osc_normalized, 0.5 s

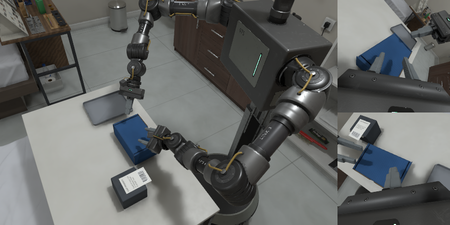R 585 -148 156, 36 53 -77, 82 -57 0, 0. L 539 -2 139, 47 -74 -48, -68 -65 35, 50. Base. Camera 680 673 1014, -24 -65 -72, -95 30 5

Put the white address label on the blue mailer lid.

[0.000, 0.000, 0.000, 0.000, 0.000, 0.000, 1.00, 0.008, 0.105, 0.033, -0.337, 0.224, 0.396, 0.09, 0.000, 0.000, 0.000]
